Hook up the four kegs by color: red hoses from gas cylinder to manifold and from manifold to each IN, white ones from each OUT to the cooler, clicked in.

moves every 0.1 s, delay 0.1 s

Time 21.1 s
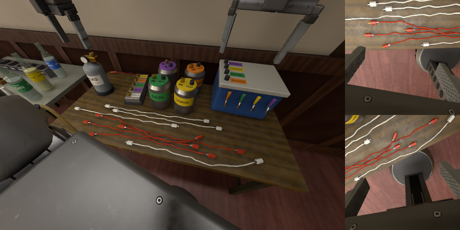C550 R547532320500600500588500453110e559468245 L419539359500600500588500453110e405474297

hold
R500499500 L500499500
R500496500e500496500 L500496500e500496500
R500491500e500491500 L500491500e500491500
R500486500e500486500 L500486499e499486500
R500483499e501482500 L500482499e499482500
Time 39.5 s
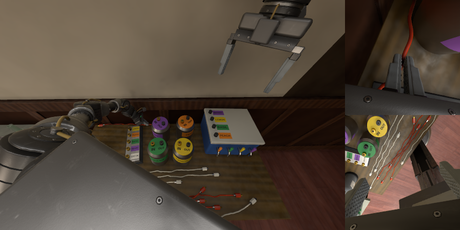C550 R547547313486597481568495427110e572472252 L450699389549587508519498402006e406601335

R496523492489516505500 L488460496500504496500
R495522493489516504500 L486461495501504497500
R494522494488515504500 L485462493501503497500
R494522494488515504500 L484462492501503498500
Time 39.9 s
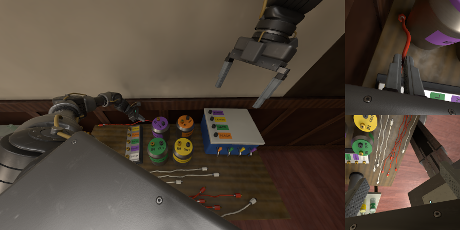C551 R545556310475592471551487415110e582479259 L444684387552585506514498401006e393591333

R494522495488516503500 L483463491500503498500
R494521496489516503500 L483464489500503498500
R493521497488515503500 L482465488500503498500
R492521497488515504500 L481465485501503498500
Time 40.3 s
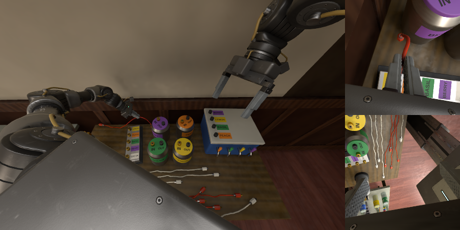C551 R542565308463585463533474409110e592489266 L438669383555584505510499401006e383581329

R491521498488516504500 L481466484501503499500
R491521498488516503500 L481467482500503499500
R492520499488515503500 L482468481500503499500
R492519499488515503500 L482469479500503499500
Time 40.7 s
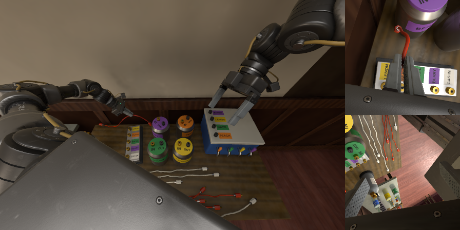C551 R539573308451577458515460410110e602502272 L430656377556583503507499400006e373569323

R491519500488515503500 L482470477500503499500
R490519500488515503500 L483471475500502499500
R489519501488515503500 L484472473500502499500
R489519501487515503500 L486474471500502499500
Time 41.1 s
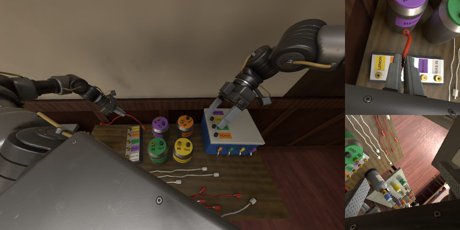C551 R535581308439567457498445416110e609516276 L423644368556582502503500400006e366556315

R490518501487515503500 L487476468500503499500e489468476
R490518502487516503500 L489479465500503500500e490470474
R489518502488516503500 L491480464500503500500e493469476
R489518502488515503500 L492482462e495468476
